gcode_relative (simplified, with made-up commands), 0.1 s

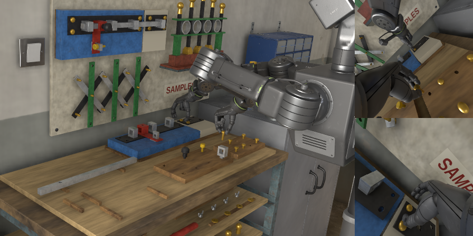R 734 -162 70, 3 0 -100, 100 0 3, 48, tips 14 11 103, 20 71 105, 5 72 105, -8 34 55, -18 33 50. L 482 -105 96, 4 0 -100, -100 0 -4, 9, tips 13 -26 104, 21 -47 106, 5 -49 105, -8 -34 52, -18 -33 47. Base. Camera -391 1266 636, 60 -75 -30, -76 -64 9

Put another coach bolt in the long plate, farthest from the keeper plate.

T1 G91 G1 X0.0 Y0.0 Z0.0 A0.0 B0.0 C0.0 S64.5
T1 M100 (thumb) -0.5 -1.0 -0.1
T2 G91 G1 X12.0 Y15.7 Z6.7 A0.0 B0.0 C0.0 S0.0
T2 M100 (thumb) -0.6 -1.7 0.0
